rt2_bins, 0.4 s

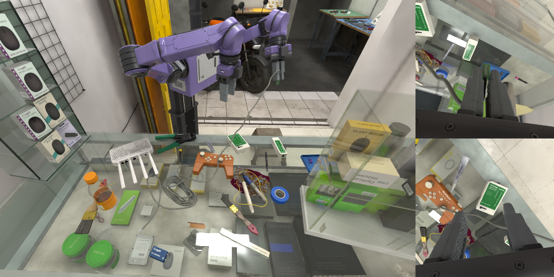R 436 -289 1244, 1 0 -100, -9 100 0, 50. L 542 -54 1258, 35 -24 -90, 57 82 1, 10. Base. Camera 778 -853 1608, -46 59 -67, 79 61 -1

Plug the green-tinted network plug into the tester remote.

0 128 128 128 128 128 128 119 128 128 128 128 128 128 254 200 128 128
